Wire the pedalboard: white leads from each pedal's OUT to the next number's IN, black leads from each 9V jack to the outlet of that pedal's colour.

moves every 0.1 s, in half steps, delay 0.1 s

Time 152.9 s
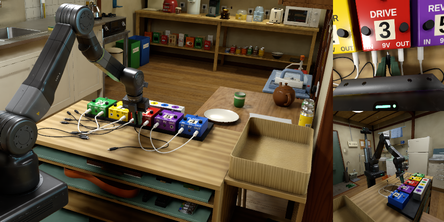C521 R475664639510597524593500463011e423543576

R505498515
R506498517
R508498521
R508498521
R508498521
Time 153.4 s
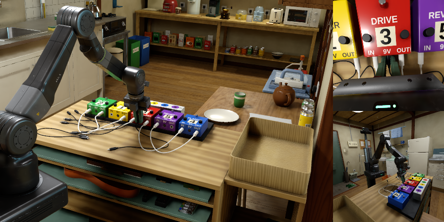C521 R476664642509597522593500463011e424545578

hold
hold
R501498506
R499498496505500497514
R497498495
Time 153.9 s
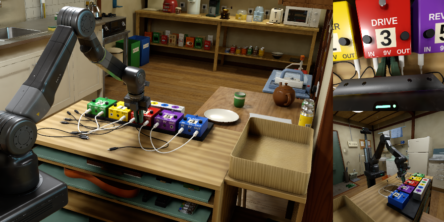C521 R476664643509597523593500463011e424545579

hold
R497498496
R500496498
R499490496
R497482496502496500500
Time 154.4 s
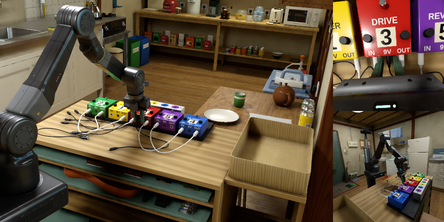C521 R476663642510597524593499464025e423544578

R494468491502488500500
R493456485504476499500
R489450478506458499500
R484452471508442498500
R480460461508434500500
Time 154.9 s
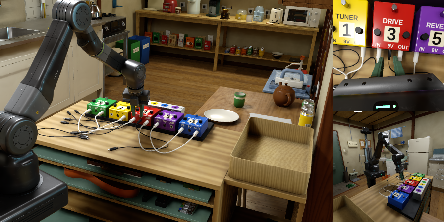C521 R474654639505596529599499487025e422539572

R476472452511430502500
R472486444511428502500
R469494441509426504500
R469498437507426505500
R468498435507426507503
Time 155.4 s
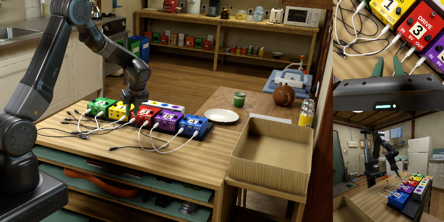C521 R467649625481593533587500550025e424533561

R468498433507426507500
R470498433508426509500
R470498433506428509500
R470498433504428509500
R472504432502426510500
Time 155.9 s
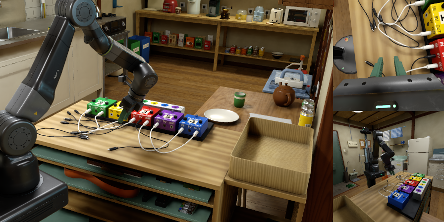C521 R459648607457588518537499593028e428533557

R475512436500426510500
R478526443498428511500
R482536451498430511500
R488544460498438509500
R492542469497450507500
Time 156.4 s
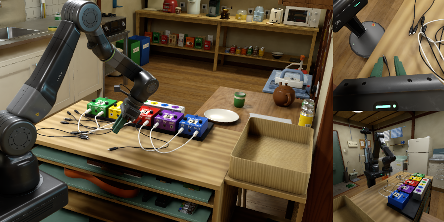C521 R454655592447584485472500596028e432538563

R494534479498468502500
R496522489498484500500
R497510495500494500500
R500502498500498500500
hold
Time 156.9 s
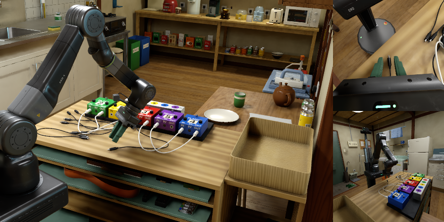C521 R453662589450582473453500588028e433543569

hold
R498506500
R498514500
R500524500500498500500
R500530500
R500534500502498500500
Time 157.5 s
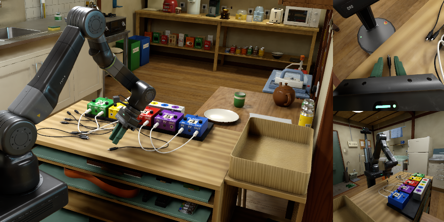C521 R453664589450582472452500588028e434544571

R498530498502498500500
R498522498
R500512498
R500504498500500500500
hold
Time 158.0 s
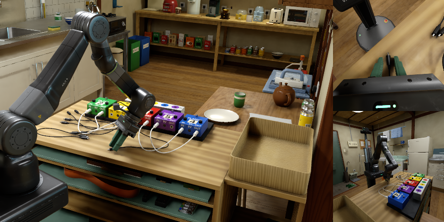C521 R453671589450582472451500587028e437548574

R498498500500500500472
hold
hold
hold
R500500498
